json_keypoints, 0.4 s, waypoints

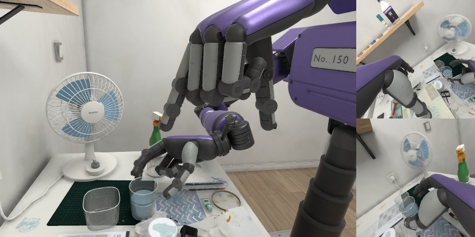R 761 29 849, 66 56 -50, 64 -77 0, 108, tips 26 15 218, 42 149 219, 11 149 219, -17 71 116, -37 69 104. L 664 240 1129, 0 0 -100, -100 0 0, 122, tips 26 19 216, 27 -182 217, 11 -76 130, -17 -70 116, -38 -68 104. Camera 816 567 1247, -21 -92 -33, -98 19 7
{"right": {"points": [681.3, -37.5, 909.0, 719.7, 78.3, 849.0, 802.0, -19.5, 849.1], "thumb": [26.3, 15.2, 217.7], "index": [41.9, 149.1, 219.2], "middle": [11.5, 149.3, 219.0], "ring": [-17.1, 70.5, 115.7], "little": [-37.4, 68.7, 104.4]}, "left": {"points": [664.4, 240.0, 1249.5, 593.6, 240.3, 1129.4, 735.3, 240.6, 1129.5], "thumb": [26.4, 18.8, 216.1], "index": [26.7, -182.1, 217.5], "middle": [10.7, -76.2, 130.4], "ring": [-17.3, -70.1, 115.6], "little": [-37.6, -68.4, 104.1]}}

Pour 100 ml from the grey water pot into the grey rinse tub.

{"right": {"points": [705.4, -15.2, 888.1, 743.2, 100.4, 827.2, 825.8, 2.3, 827.3], "thumb": [26.4, 14.8, 217.7], "index": [42.0, 149.4, 219.2], "middle": [11.6, 149.3, 219.1], "ring": [-17.1, 70.6, 115.7], "little": [-36.3, 68.6, 104.4]}, "left": {"points": [664.3, 240.0, 1249.5, 593.5, 240.3, 1129.4, 735.2, 240.5, 1129.5], "thumb": [26.4, 18.6, 216.2], "index": [27.4, -182.3, 217.3], "middle": [10.4, -75.8, 131.1], "ring": [-17.4, -69.9, 116.1], "little": [-37.2, -68.5, 104.1]}}
